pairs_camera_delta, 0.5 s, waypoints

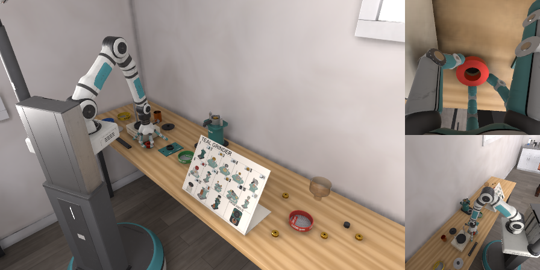R -345 54 1818, 4 86 51, -8 51 -86, 54, tips 0 -35 146, 109 -36 133, 21 28 147, -21 28 147, -110 -35 132. Base. Camera 983, -4 -86 -51

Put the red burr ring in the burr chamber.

position x=+17 y=-44 z=-27 rotation rx=-0.4 ry=-7.4 rz=-4.5 grip=-15 thumb thumb_x=+0 thumb_y=+12 thumb_z=-5 index index_x=-9 index_y=+3 index_z=+7 middle middle_x=-7 middle_y=-9 middle_z=-4 ring ring_x=+6 ring_y=-9 ring_z=-4 little little_x=+14 little_y=+4 little_z=+10 | base forward=+0 left=+0 turn_left=+0.0
